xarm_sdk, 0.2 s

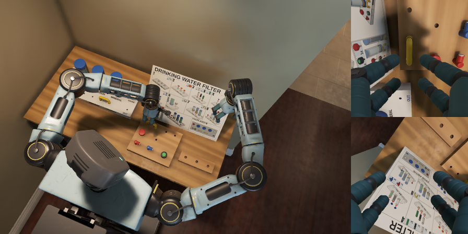R 522 -313 309, 0 0 -100, -64 77 0, 60, tips 19 -38 131, 19 38 131, -19 38 131, -19 -38 131. L 459 1 138, 0 0 -100, -100 3 0, 24, tips 19 20 131, 19 -20 131, -19 -20 131, -19 20 131. Base. Camera -33 -218 1322, 41 9 -91, 36 -93 8
right.set_servo_cartesian([522.1, -313.1, 309.4, -179.8, 0.1, -140.3])
right.set_gripper_position(458)
right.move_thumb(18.6, -38.0, 131.0)
right.move_index(18.6, 38.3, 131.2)
right.move_middle(-18.6, 38.4, 130.8)
right.move_ring(-18.6, -37.7, 131.2)
left.set_servo_cartesian([458.8, 1.0, 138.4, 179.8, 0.2, -91.6])
left.set_gripper_position(181)
left.move_thumb(18.8, 20.2, 130.8)
left.move_index(18.6, -19.8, 131.2)
left.move_middle(-18.6, -20.1, 131.0)
left.move_ring(-18.6, 20.1, 131.0)
base.move(0.0, 0.0, 0.0)

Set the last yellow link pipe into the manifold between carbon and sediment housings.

right.set_servo_cartesian([521.8, -313.6, 309.4, -179.8, 0.0, -140.3])
right.set_gripper_position(454)
right.move_thumb(18.6, -38.2, 130.9)
right.move_index(18.6, 38.0, 131.2)
right.move_ring(-18.6, -38.6, 131.1)
left.set_servo_cartesian([458.6, 1.4, 110.8, 180.2, -0.1, -91.6])
left.set_gripper_position(179)
left.move_index(18.6, -19.9, 131.2)
left.move_middle(-18.6, -20.6, 130.8)
left.move_ring(-18.6, 20.2, 130.9)
base.move(0.0, 0.3, 0.0)
